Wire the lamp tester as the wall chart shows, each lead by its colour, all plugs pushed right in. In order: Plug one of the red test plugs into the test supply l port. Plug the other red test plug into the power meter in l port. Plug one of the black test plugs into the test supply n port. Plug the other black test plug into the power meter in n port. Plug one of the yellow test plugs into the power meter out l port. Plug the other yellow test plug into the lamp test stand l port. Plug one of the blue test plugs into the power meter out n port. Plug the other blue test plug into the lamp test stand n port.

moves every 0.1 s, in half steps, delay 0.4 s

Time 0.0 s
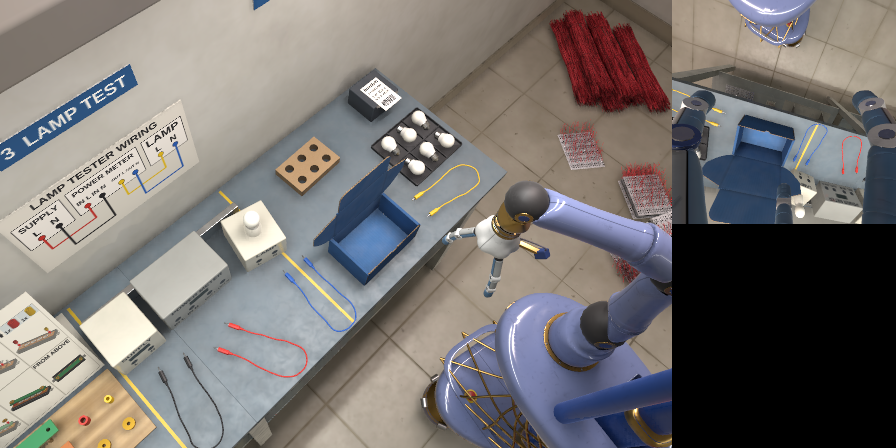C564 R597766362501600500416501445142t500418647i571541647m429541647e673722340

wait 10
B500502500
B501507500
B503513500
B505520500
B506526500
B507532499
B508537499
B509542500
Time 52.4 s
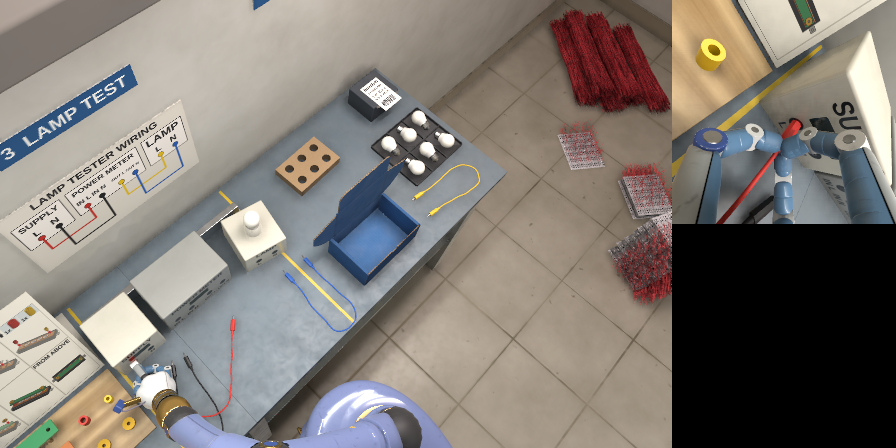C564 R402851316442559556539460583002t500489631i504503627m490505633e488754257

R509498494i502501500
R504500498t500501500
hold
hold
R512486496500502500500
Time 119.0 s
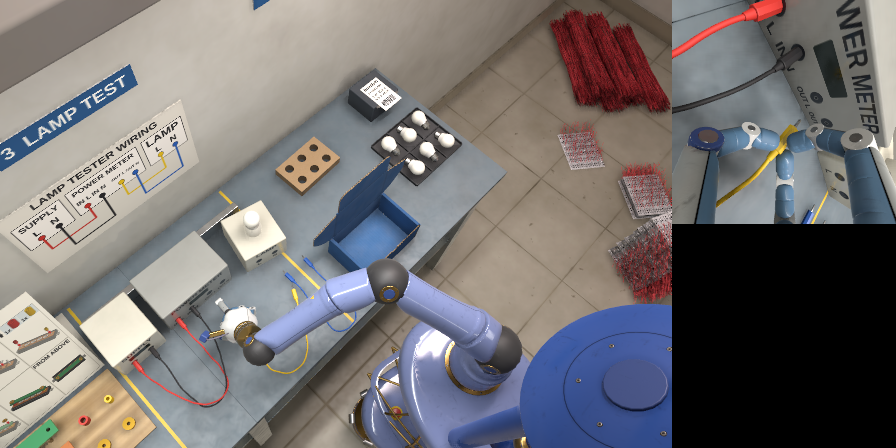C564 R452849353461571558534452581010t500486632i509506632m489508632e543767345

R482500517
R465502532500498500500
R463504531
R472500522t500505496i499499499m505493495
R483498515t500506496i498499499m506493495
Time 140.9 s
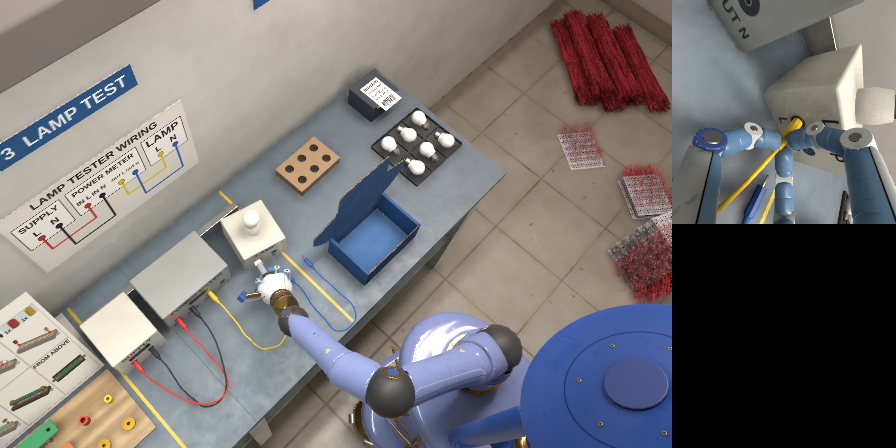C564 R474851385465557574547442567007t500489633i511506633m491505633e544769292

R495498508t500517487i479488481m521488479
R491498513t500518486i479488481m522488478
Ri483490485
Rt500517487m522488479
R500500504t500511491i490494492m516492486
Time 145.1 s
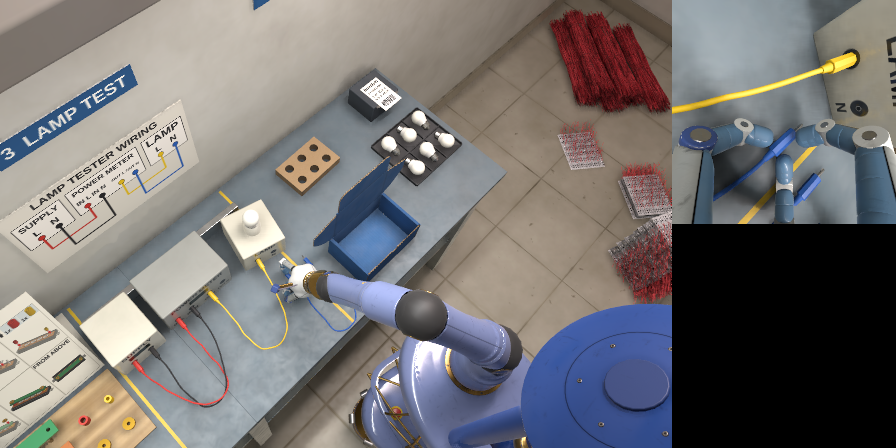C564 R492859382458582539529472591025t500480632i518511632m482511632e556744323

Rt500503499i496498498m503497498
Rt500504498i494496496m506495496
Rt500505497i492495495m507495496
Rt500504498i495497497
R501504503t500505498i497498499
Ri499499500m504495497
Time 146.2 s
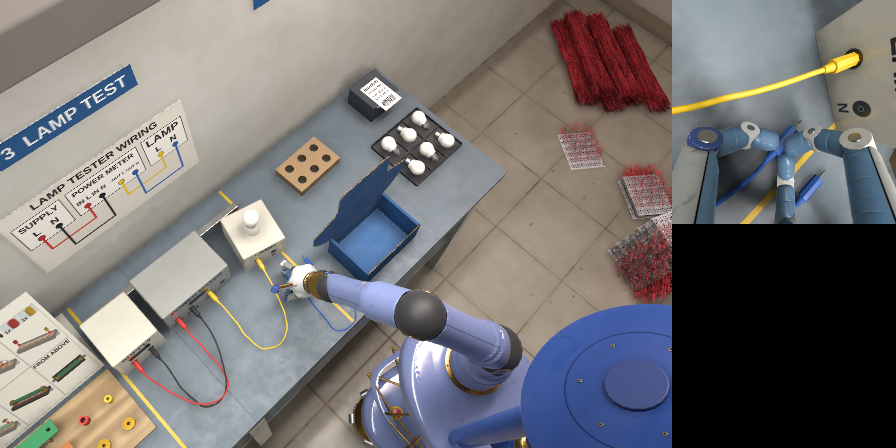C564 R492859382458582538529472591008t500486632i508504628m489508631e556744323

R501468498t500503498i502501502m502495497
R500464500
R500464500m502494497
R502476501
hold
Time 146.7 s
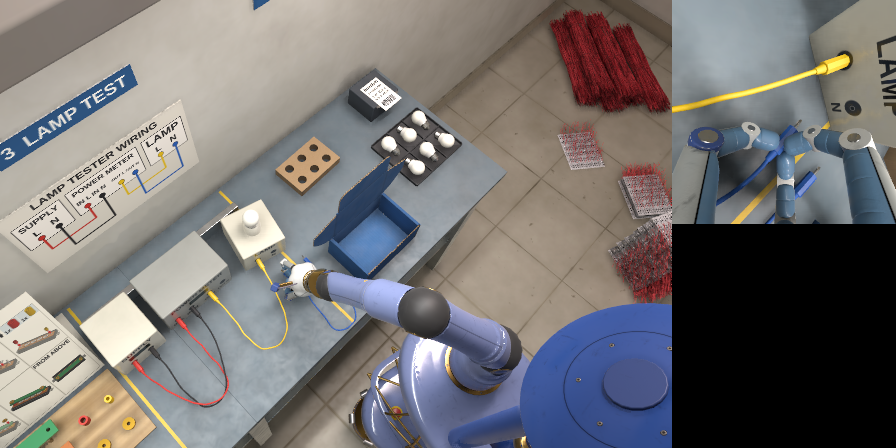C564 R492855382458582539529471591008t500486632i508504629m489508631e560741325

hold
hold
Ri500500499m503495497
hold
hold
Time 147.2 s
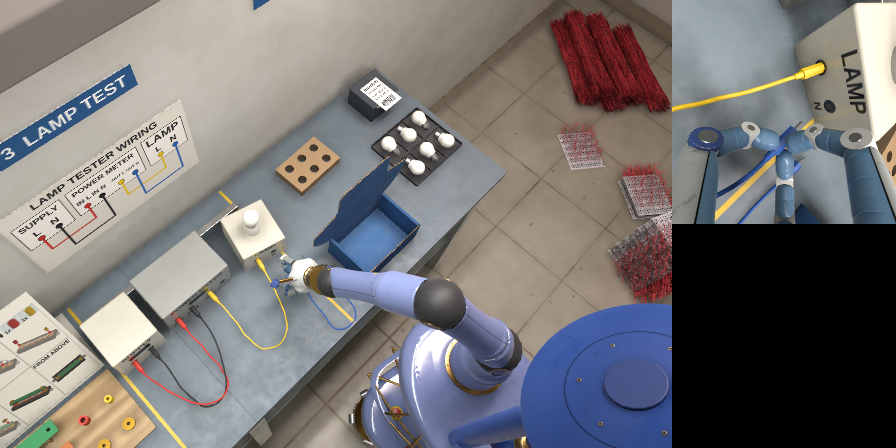C564 R492850382458582539529471591010t500486632i509505630m488507632e564738327

R498502499m502496498
Rt500502499i501501501m501497499
R500500500m501497498
hold
hold
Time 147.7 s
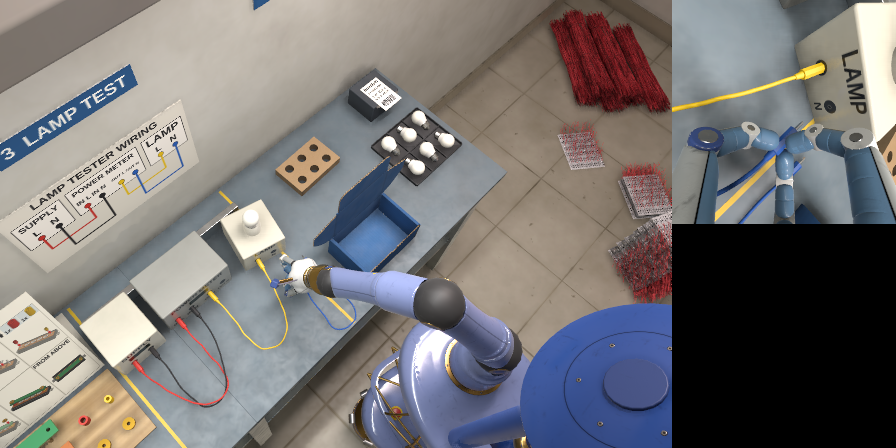C564 R492850382458582539529471591010t500486632i509505630m488507632e564738327

R497480491
R490462482503500499500
R474462467505500496500
R454472454507500493500e496502481
R435484446510500492500m502497498e474518474
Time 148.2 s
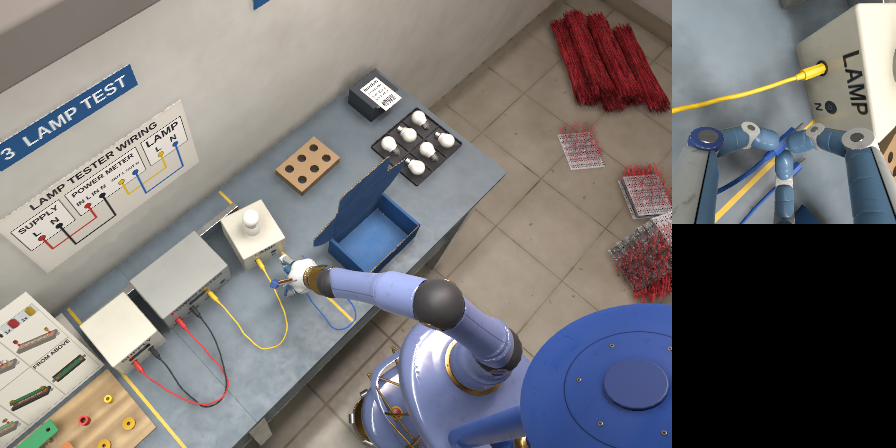C564 R492849382459582539529471591011t500486632i510506630m488507632e565737327

R424494444513500491500e455534466
R420506447515500491500i500499500m503497498e445544467
R423514453514500493500e445552472
R433520464510500495500
R444524476508500495500t500503498i499499499
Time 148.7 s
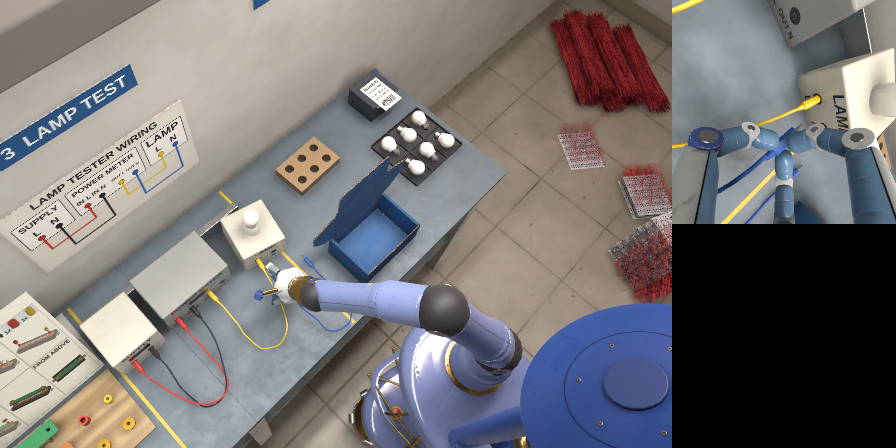C564 R480842371463581545527464589011t500486632i510506630m488507632e561740321

R458526492i500500501
R472524503i499500500m503496497
R485514505t500502499i500501501m503497498
Rt500503498i499500500m503496497
Ri499499499m504496496
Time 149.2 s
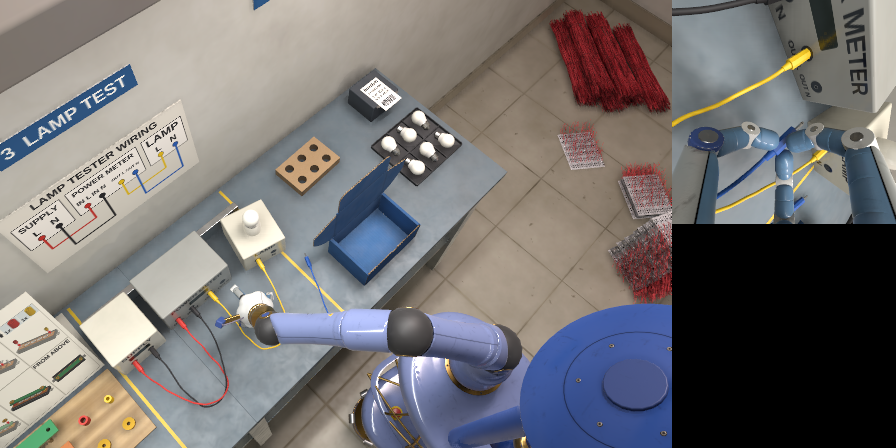C564 R461847361469579553525453585010t500486632i510505630m488507632e548754316

hold
hold
hold
hold
R501498503
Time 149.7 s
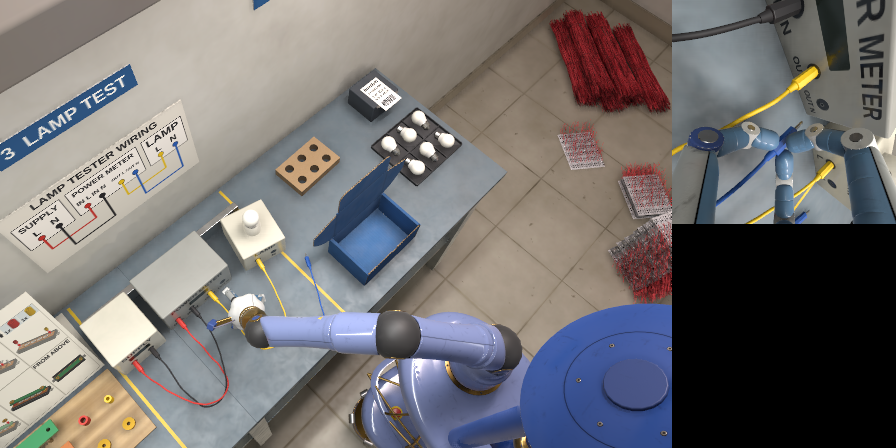C564 R459849361468579553525453585010t500486632i509505630m488507631e546756317

hold
Rt500504498i500500501
hold
hold
R489502514500504500500
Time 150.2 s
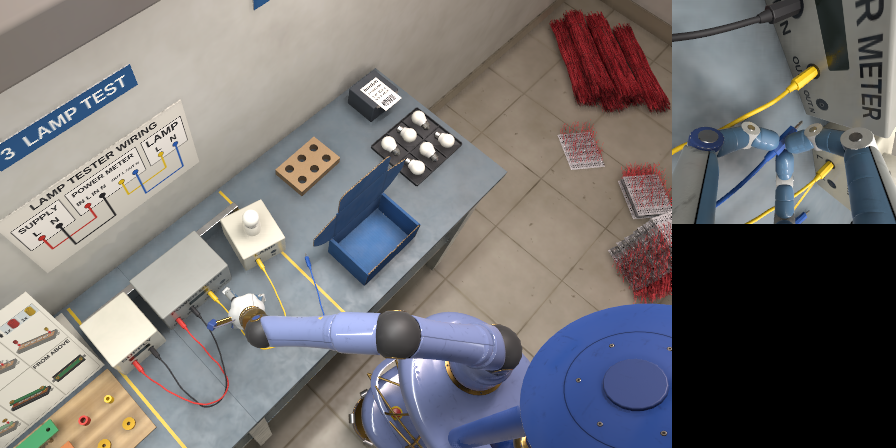C564 R459849362468579553525453585009t500486632i509505630m488507631e546756317

R474504529502508501500
R473504530502508501500
R480502523502506501500t500504497m504495496
R488502516t500504498i498499499m504496498
R492502509
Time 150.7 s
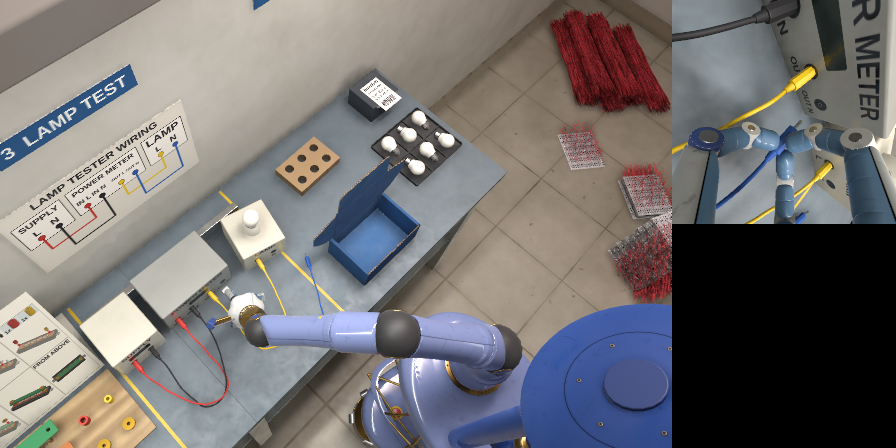C564 R457850364469578554527453584009t500486632i509505630m488508631e544759319

R497502508
R500502507t500505497i497499498m506496496
R500502507t500506497i497498498m506495496
R498502506t500505498i498499500m505496497
R497502505
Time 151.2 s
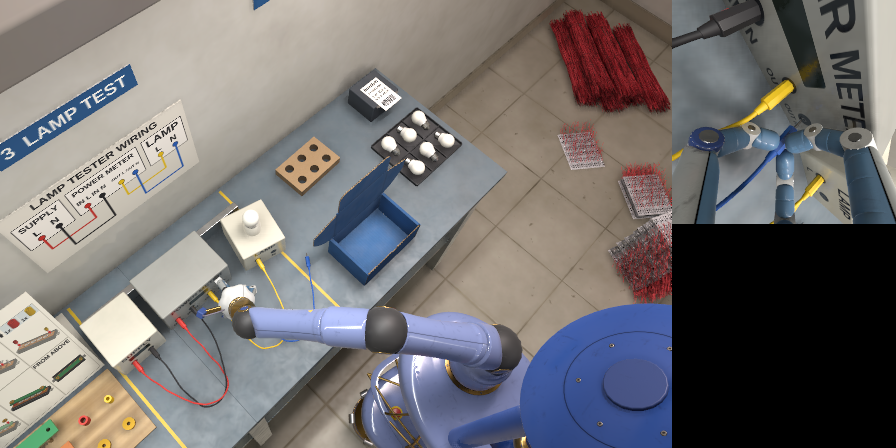C564 R452850369471578556530452583009t500486632i509505630m489508632e541763321

R495500504t500505497i498499500m506495496
R495498504t500506496i498499499m507494495
Rt500507495i498499499m508493494
R498500503t500507496
hold
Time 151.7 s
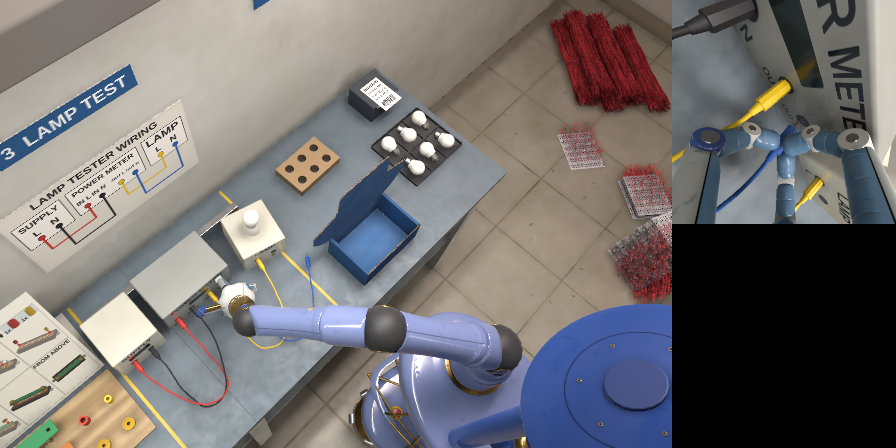C564 R452851370471578556530452583007t500487633i506504629m489508633e541764322

R500498500
R513496487503502502500
R527494472504506505500i499500501m506494495
R532490466506510506500t500505497i500500502m505494496
R529490469507510507500
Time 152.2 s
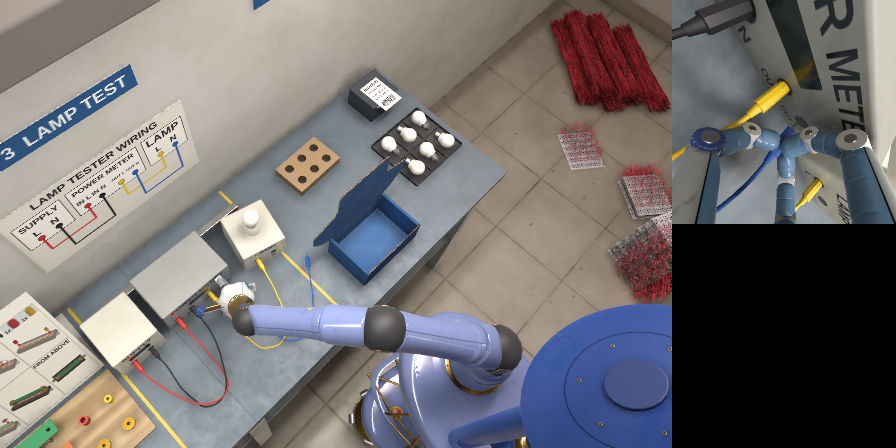C564 R452851370471578555530452583005t500487633i505503628m490509633e541764322

R517494480505506503500t500506496i500499501
Rt500505497i500500501
hold
hold
R488504511502500501500
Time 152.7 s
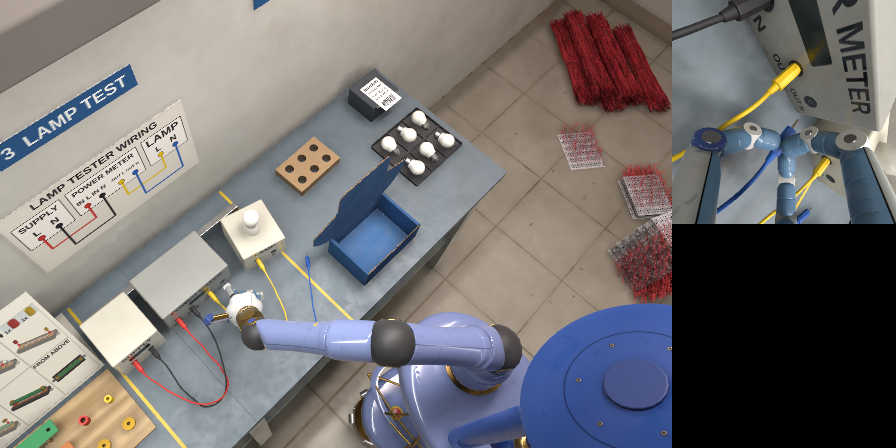C564 R459849363470573561537450578005t500487633i505503628m490509633e545759311

R473506523
R473506523
R483502515502500501500
R491500506
hold
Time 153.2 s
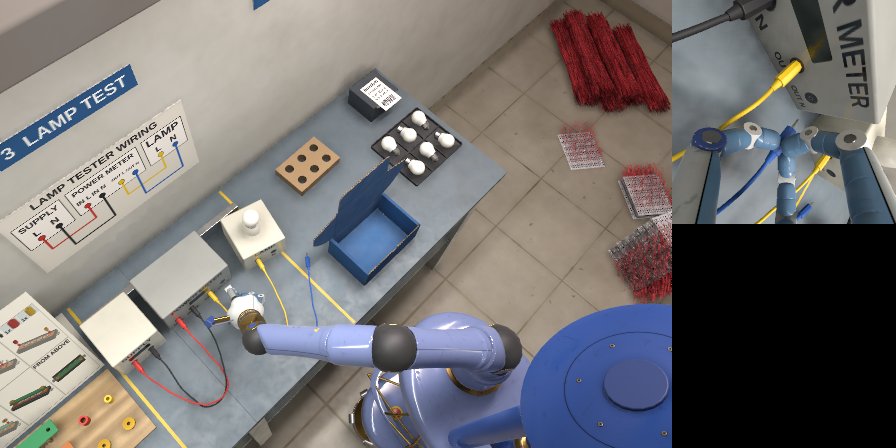C564 R457849365470573562538450578005t500487634i505503628m490509633e543762313

hold
Rt500507496i499499501m506493495
R499500502t500506496i500500501m505494495
R495500504
R491498506m506493495
R493500507t500507496i499499500
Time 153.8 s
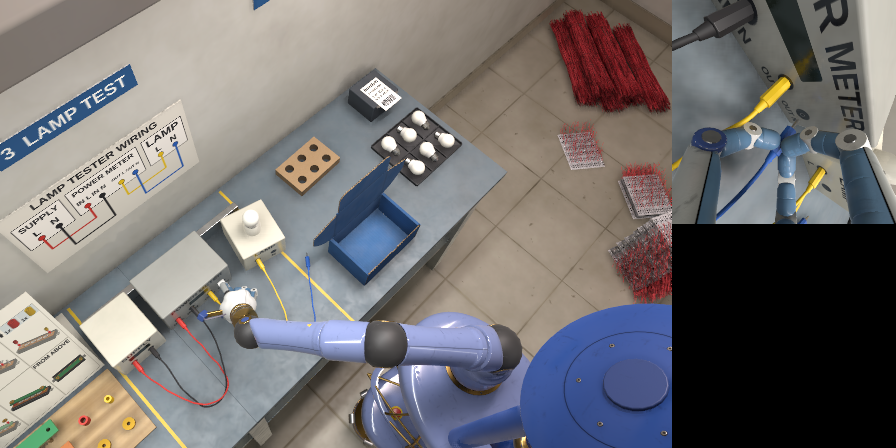C564 R453850368470572562538449577005t500487634i505503628m490509633e541764314

R497504508t500507495m507493494
R500504507i498499500
R500504507i499499500
R500504507
R498502506t500507496m506493495
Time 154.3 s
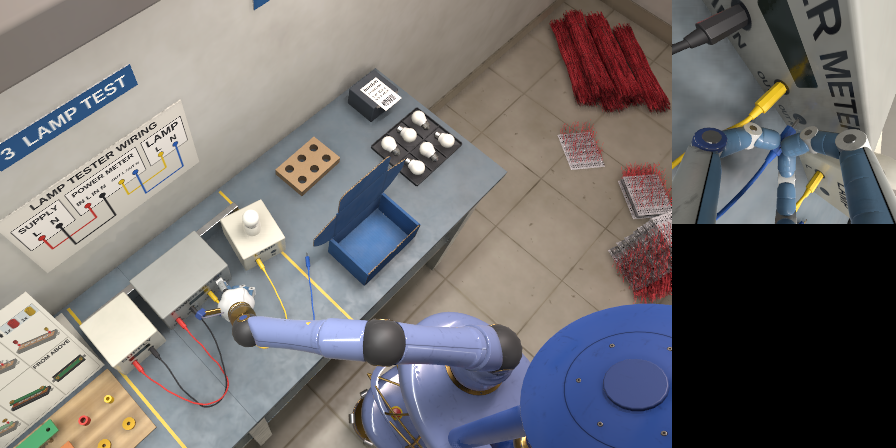C564 R452850369470572562538449577005t500487634i505503629m490509634e541765315

R497500505
R495500504
Rt500506496i500500501
Rm505494495
R498500503
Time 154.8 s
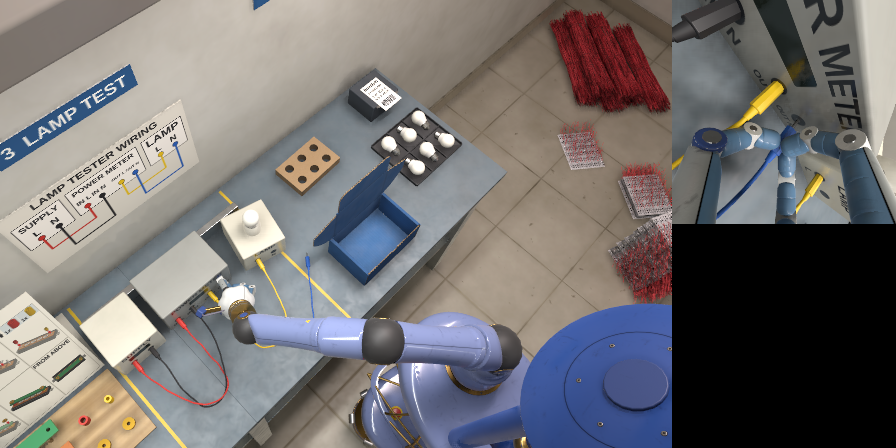C564 R452851370470573562538449578005t500487634i505503629m490509634e540766316

Rm505494496
Ri501500502
R495498504502500501500t500505497m504494496
R492498505503500502500
R491498506
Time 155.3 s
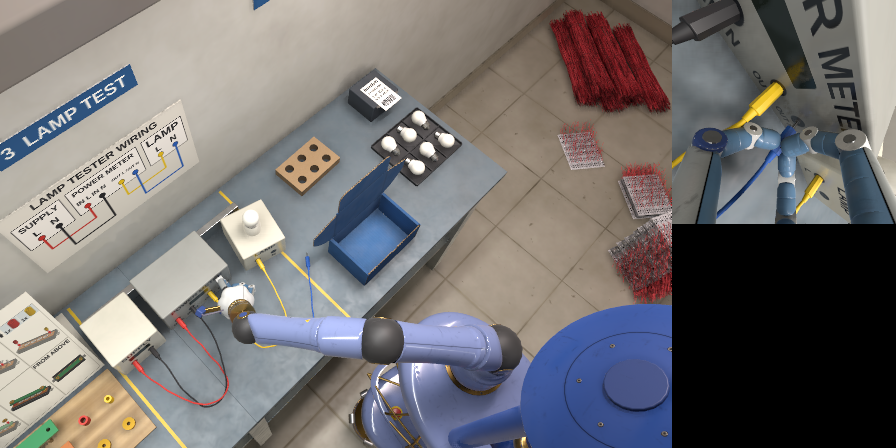C564 R452851371470573562537449578005t500487634i505503629m490509634e540766316

R493498507503500502500
Rm505495496
R496500507
R496500507
Ri501501501
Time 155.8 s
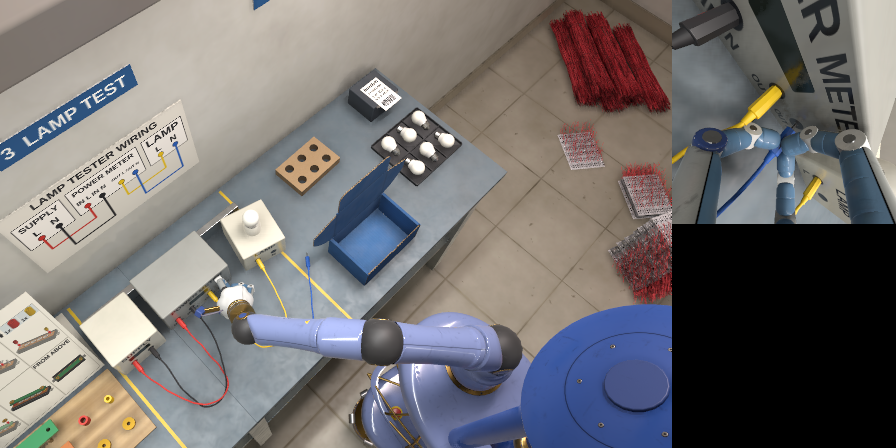C564 R451850371469571563537448577006t500487634i505503630m489508634e540766316

R496500507501502503500
R496498507504502505500m505495496
R494496506507500504500
R494496506507500504500i500499500
Rt500506496m506495495
R496498507503502502500i499499499
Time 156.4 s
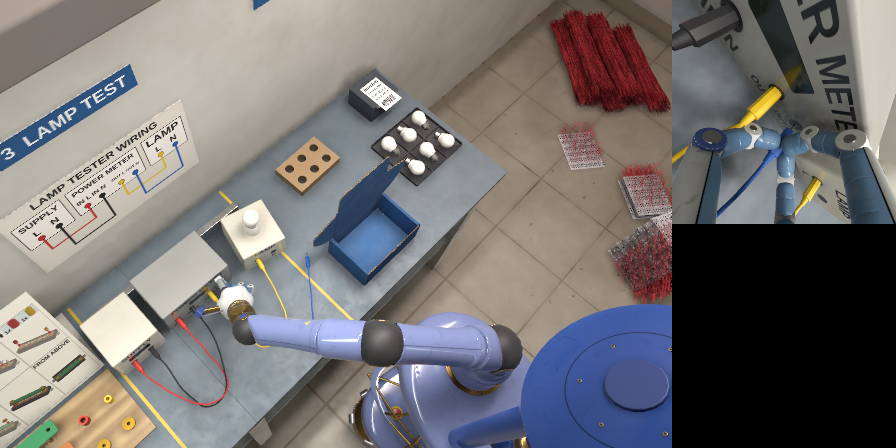C564 R451850371467570564538448576006t500487634i506504630m489508634e540766314

hold
Ri498499499m507494495
R496500507t500507496
Ri498499499
R497500505t500504497i501501500m504495496
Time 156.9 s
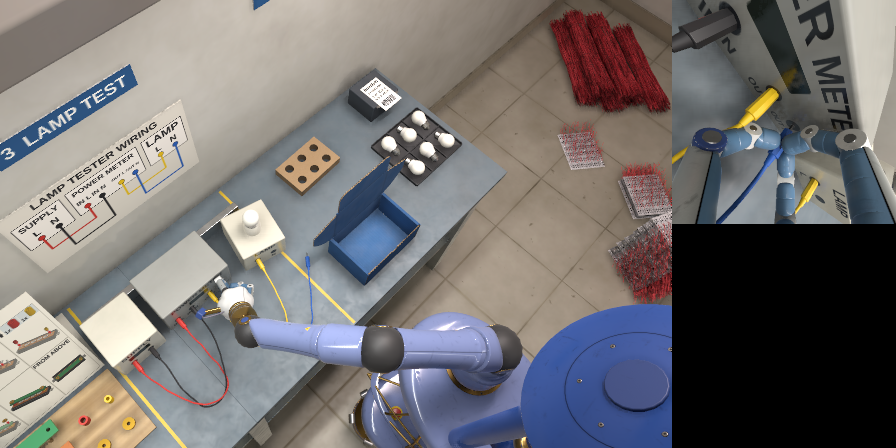C564 R450850371466567566538446575006t500487634i506503630m489509634e540767312

R499500502t500498498i506504502m499498498
R500500500502498504500t500495499i510506503m495500499
R501500498504494505500t500494499i509505502m495501499
R504502493507490507500t500495500m495502500
R509506489511486509500t500495501m498501500
R511510486512486508500
R510508488510488506500t500497501
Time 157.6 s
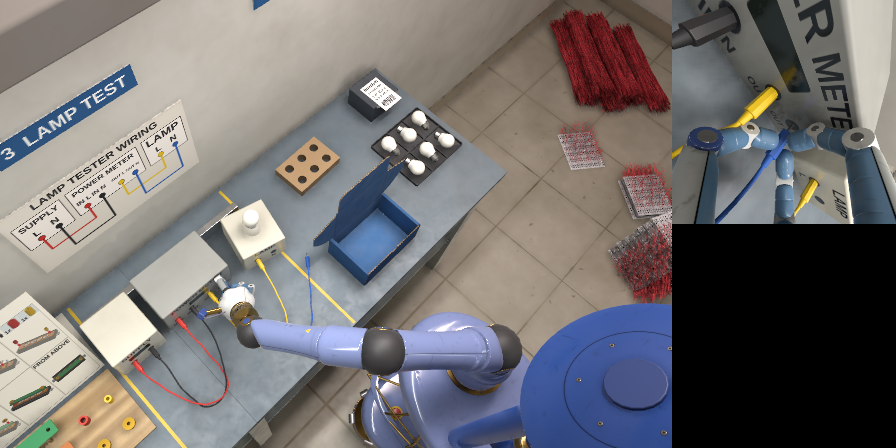C564 R451850371463565566538446575015t500484632i513507632m486508633e541766310

R507504493505492503500
hold
R502500501
Rt500501500
R501498498t500498500i502501500m498501500
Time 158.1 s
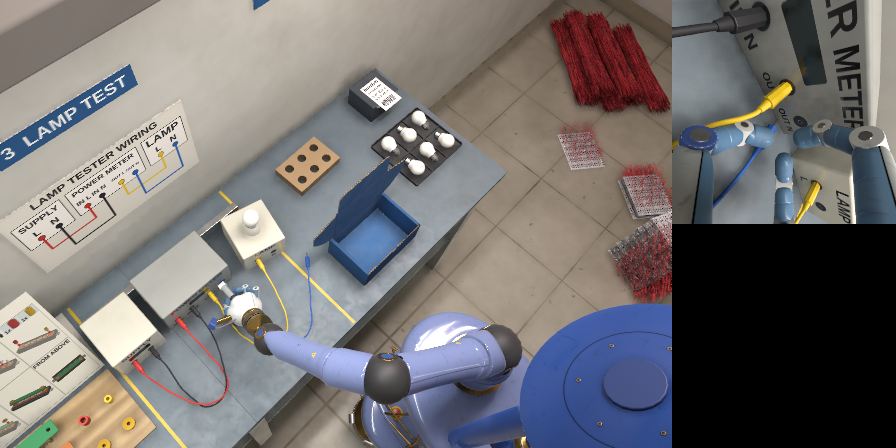C564 R453851368451558565532442575023t500480633i516509632m484509633e543768297

R506486490497500501500
R514478483493498500500
R515490488482496495500
R512508500472494492500t500501500
R505516510469494489500
R502520511469492489500
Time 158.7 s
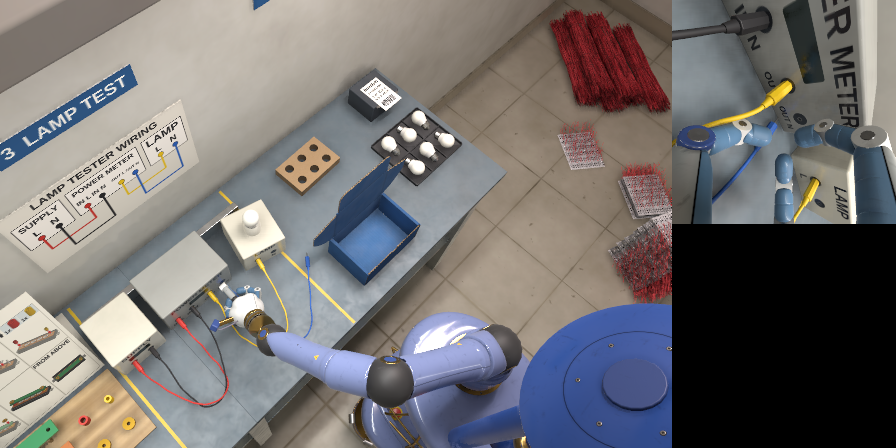C564 R454849366450559563532444577026t500478633i518510632m482510633e545765297

R500524512469492492500
R499528513472494492500
R496526509482496495500
R496524507
R499514502
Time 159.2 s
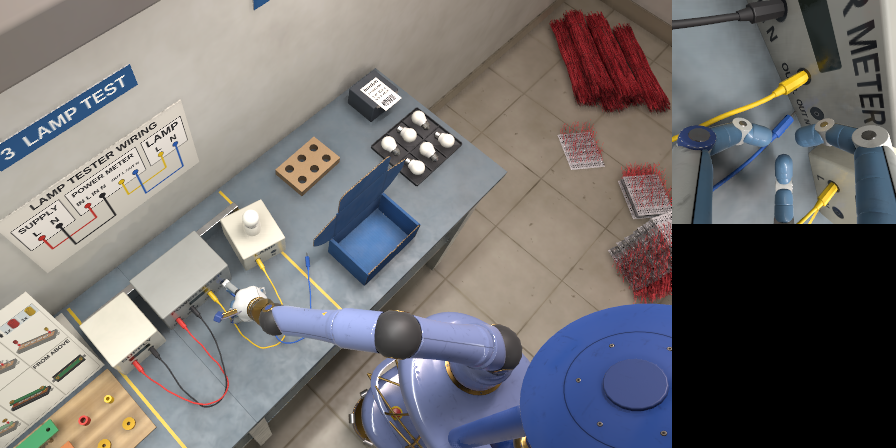C564 R456854367453578542523464591026t500479633i518510633m482510633e547755322

hold
R501504503t500505500i495497500m505497500
Rt500511500i491495500m509495500
Rt500502499i497499499m502498499
Rt500503497i495497496m505496496
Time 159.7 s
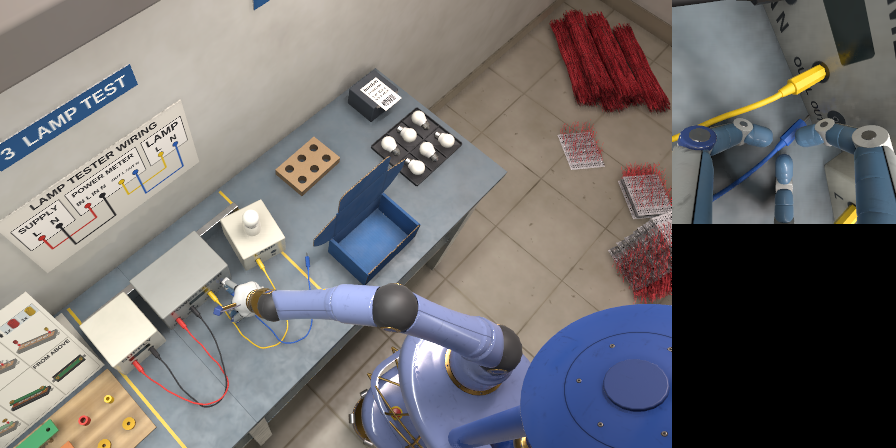C564 R455859368454582535521471594026t500479632i518510633m482511632e546757331

Rt500505497i492496495m507495495
hold
R508498495i495497498
R519498486t500502500i500500501m502498500
R528498478t500501500i502501502m501499500
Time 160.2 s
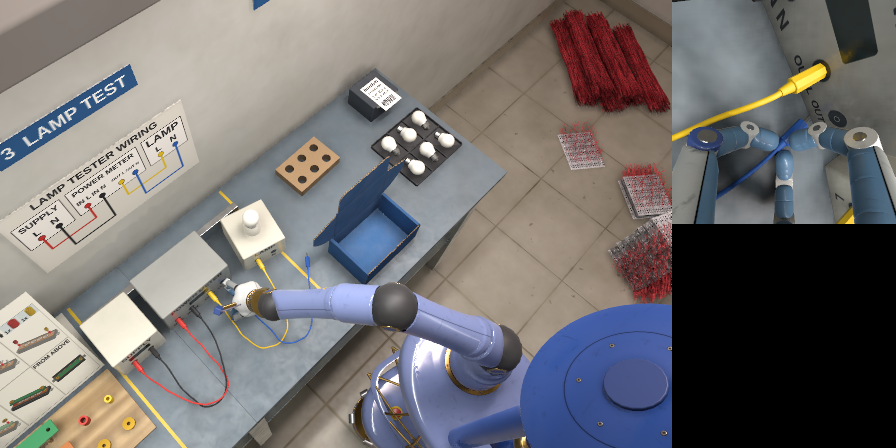C564 R455859368454582535521471594005t500488630i508505629m491506630e546757331

R532498476
R525498480t500500501i502501502m500499500
R511502490t500496501i505503502m496501501
Rt500492501i509505502m492504501
Rt500491501i510506502m491505502
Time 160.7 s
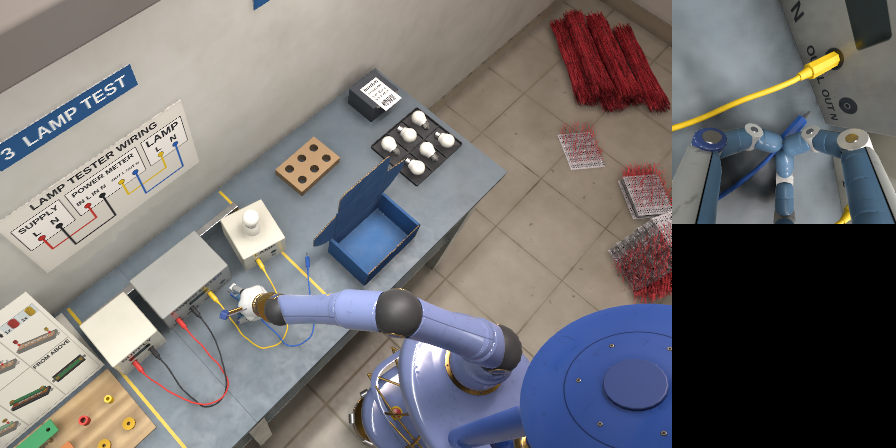C564 R461859364454582535521471594004t500489631i507504630m491506631e548753325

R502492501t500493501i507504501m492505502
R503480499t500495501m493504502
R505464496t500498500m497501500
R510452492t500500499m500499500
R513450491t500501500m501499500
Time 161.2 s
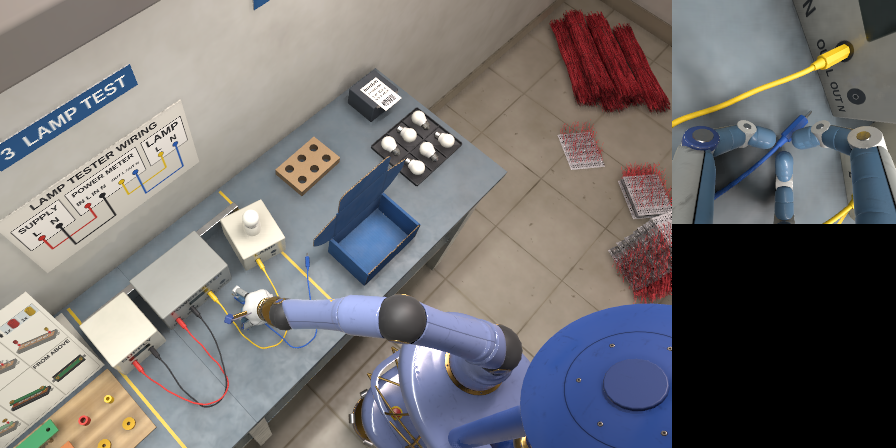C564 R462858363454582535521471594023t500480633i517510632m483510632e549752324

R513458491
R507472493
hold
hold
hold
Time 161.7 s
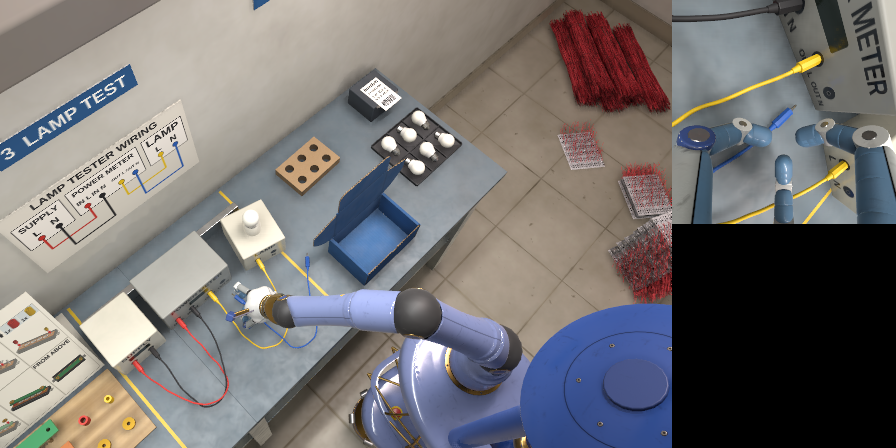C564 R465847361454582535521471594026t500479633i518511632m481510633e556745325

hold
R487520509500496500500
R475542517500494500500
R473550520500494500500e467536526
R478546516500494500500e470534524
R484538511
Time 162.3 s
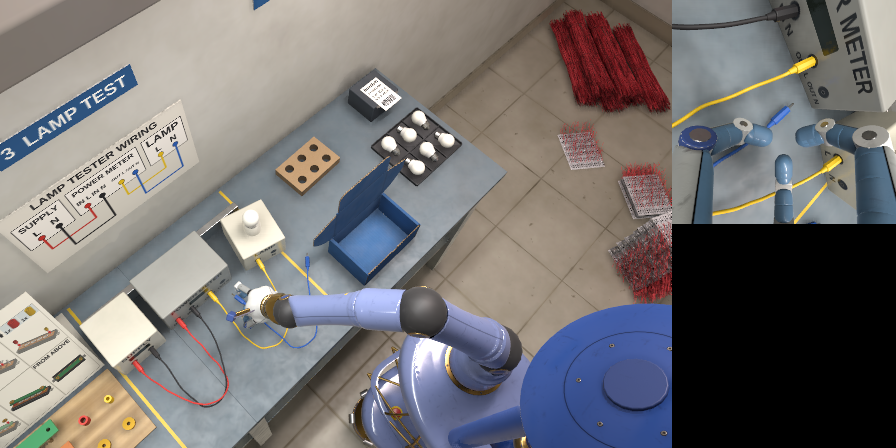C564 R465846360454582535520471594026t500479633i518511632m481510633e555745325

R490528505
R496512502
hold
hold
R499506502t500505500i495497500m505497500
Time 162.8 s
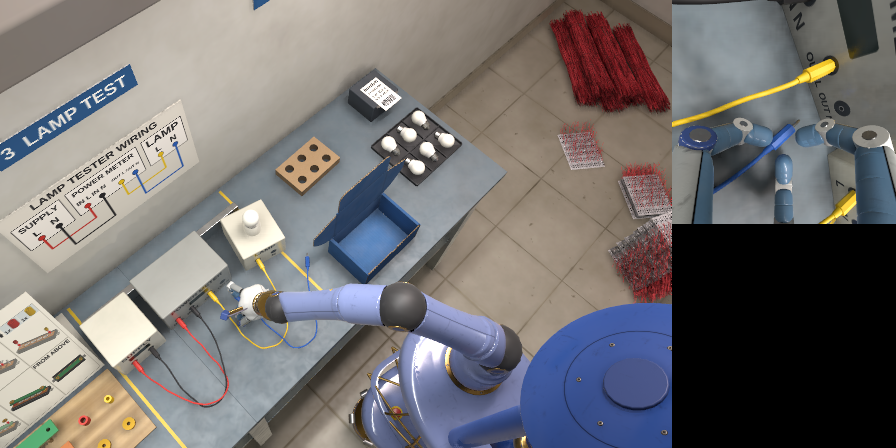C564 R459858365453582533516471594026t500479633i518511632m481510633e548754330

Rt500510500i491495500m509494500
Rt500502499i498499499m503498498
Rt500504498i495497497m505496496
R500504500t500504497i493496495m507495495
Rm506496497
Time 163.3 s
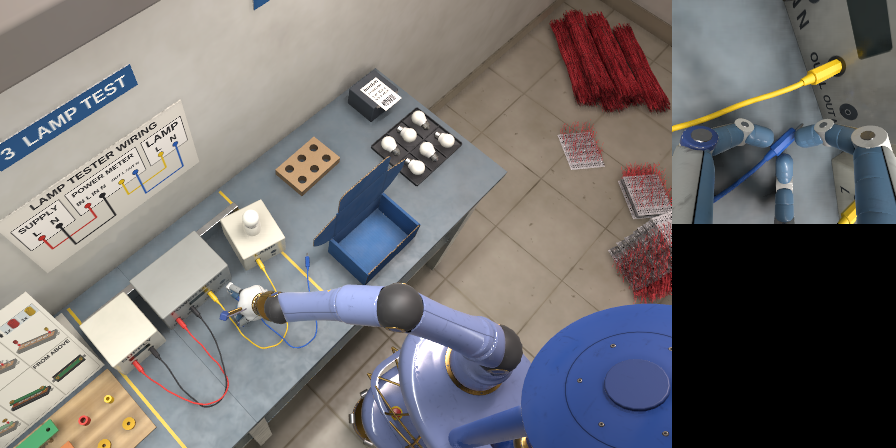C564 R458859365453582533516472595017t500484633i514508633m486509633e548754330

Ri496498498m505495497
Rt500505497i499499500
R502504501
Ri500500501m505494496
R500498500
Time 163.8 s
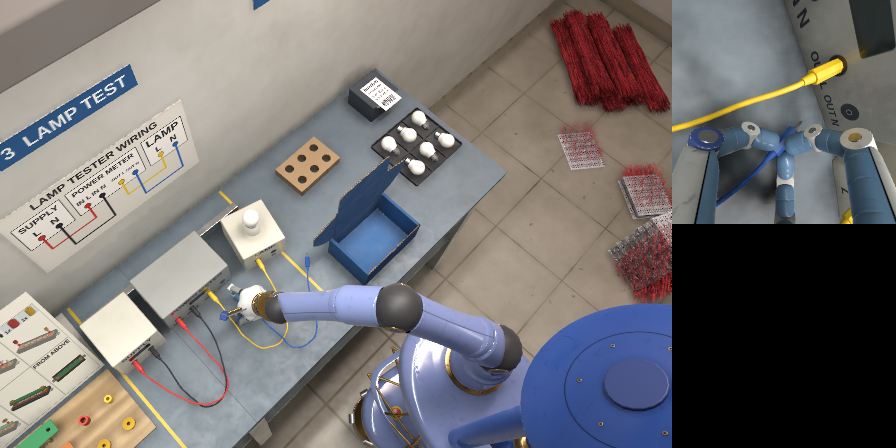C564 R458859365453582533516472595008t500486632i508504628m489508632e548754330

R500490500
R500480500i501500502m503494497
R500472500t500503498i502501502m502495497
R500466500m502494497
R502462501
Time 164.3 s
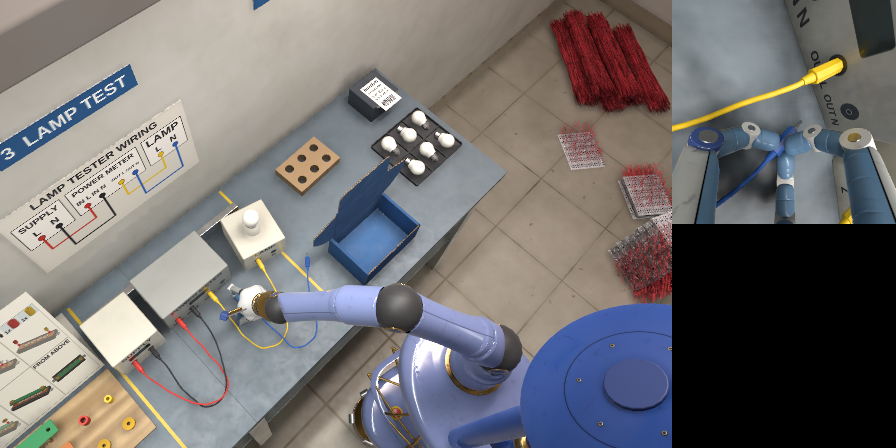C564 R458859365453582533516471594008t500486632i508504629m489508632e548754330

R503470499
R501484498
hold
hold
hold
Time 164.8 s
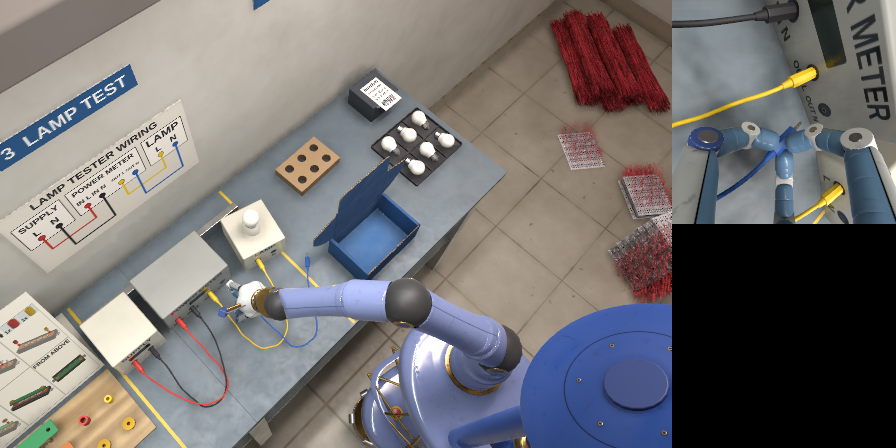C564 R459850365453582533516471594010t500486632i509505631m488507632e552749331

R500502493510508495500
R500502486523516491500
R500498481526520488500t500504497i500499499
R501496484525518490500t500505497i499499499
R501498491516512494500i498498498m504494496
hold
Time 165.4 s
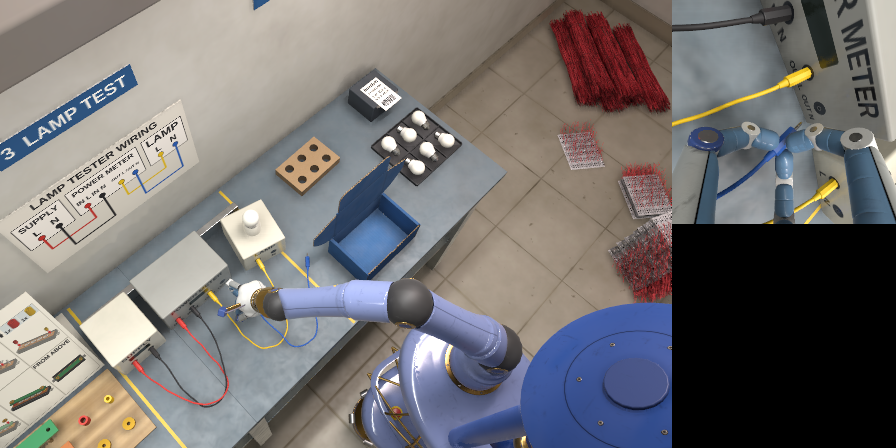C564 R459850364456581539519466592010t500486632i509505631m488507632e550751324

Rt500504498i501501501m503495497
hold
R497500501
R486502515t500503498m502496498
R473504528501502498500t500502498m502497498
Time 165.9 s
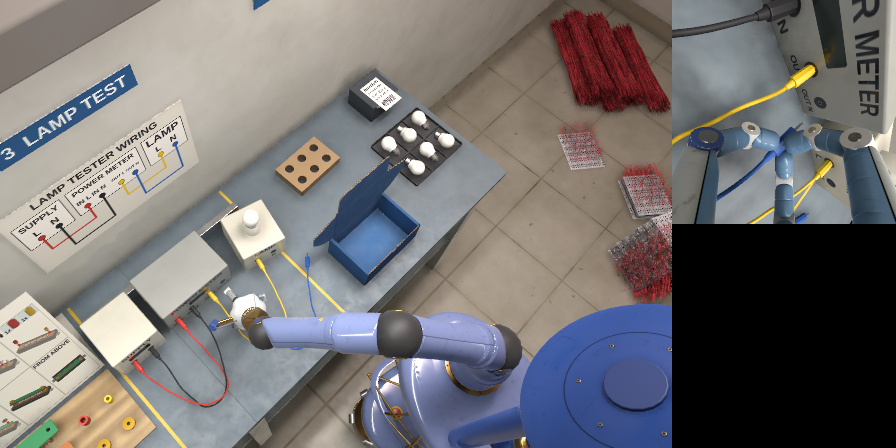C564 R459849362466577554526452584009t500486632i508504629m488507632e547755317

R474506529499504497500
R483502520
R490500508
R498500503i501501501
Ri500501500
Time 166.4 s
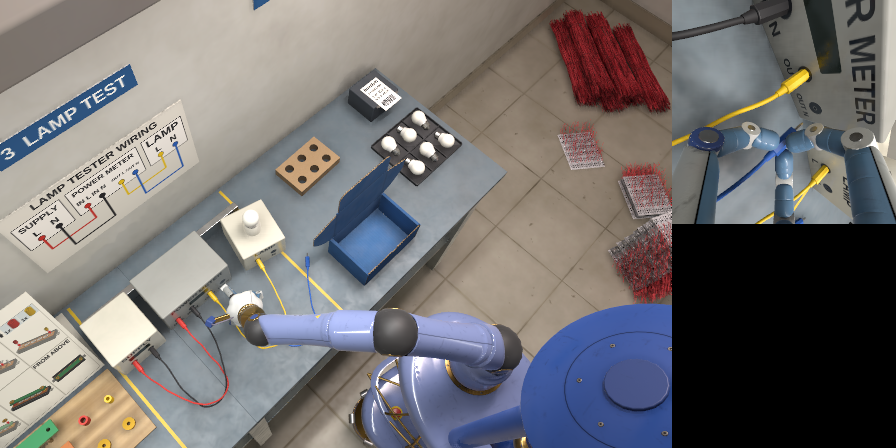C564 R455850366468577555526451583010t500486632i510505630m488507632e543760320

hold
hold
R495498504
R491496506
R495498508
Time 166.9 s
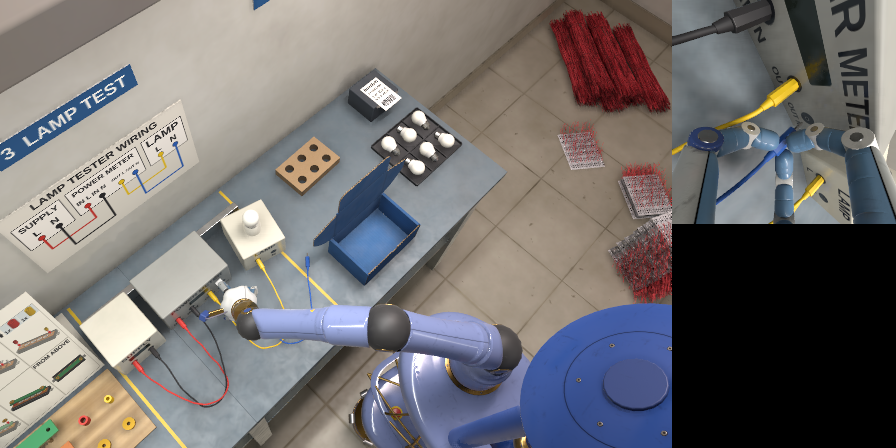C564 R453850368468577555527452583010t500486632i510506631m488507632e543761321

R498502506
R500504507
R500504507
R501502506t500502499i499499500m503498498
R500500504
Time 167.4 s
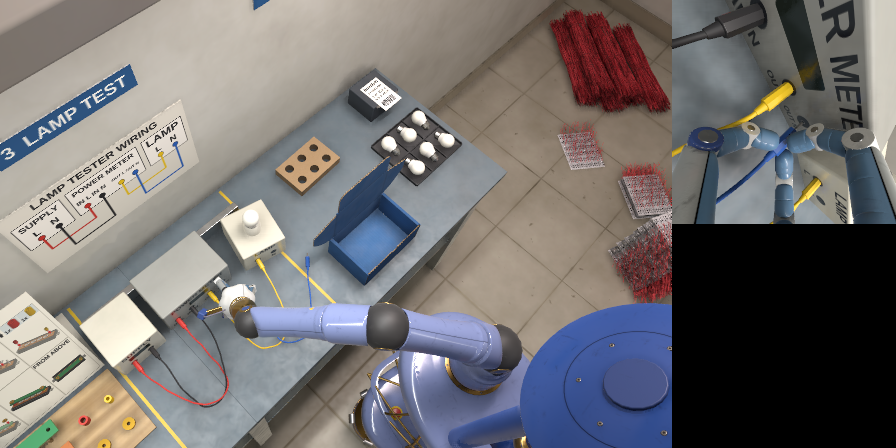C564 R452850369468577555527452583010t500486632i510506631m488507632e542762322

R497500505
R495500504t500503499m504497498
Rt500504498i498499499m505497497
Rt500505498i498498499m506496497
Ri497498498m506496495
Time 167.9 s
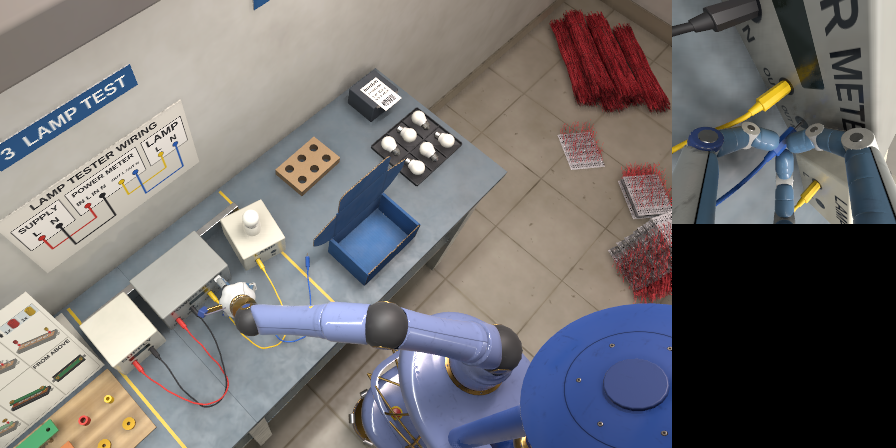C564 R452851370468577555527452583010t500486632i509506631m488507632e542762323

Rt500506497i496497498m507495495
Rt500508495i494497496m510493493
R496498502502500504500t500512492i490494492m515490488
R493496503504498505500t500514490i488493490m518489484
R492496505504498505500t500515490i491494493m518488484
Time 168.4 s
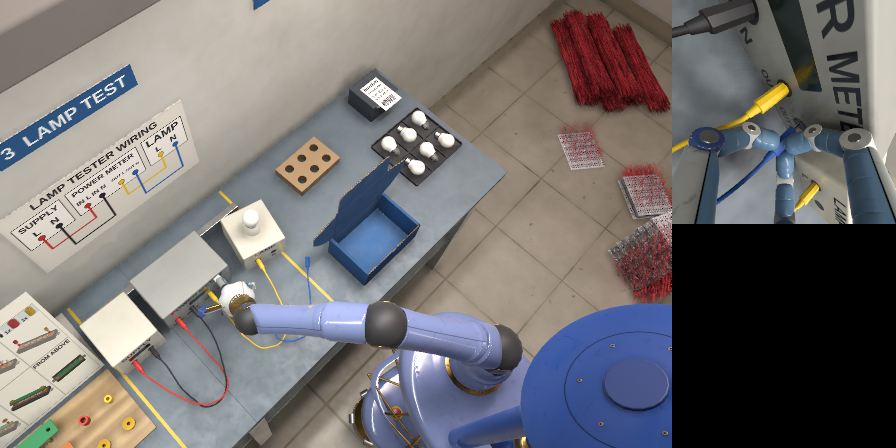C564 R451851370468577555527452583008t500486632i508505629m489508632e542763323

R492498505504500505500i494496498
Rt500513491i499499503m517486486
Rt500512492i502501505m515487487
Rt500510494i504502507m513488490
Rt500508495i506503508m510490492
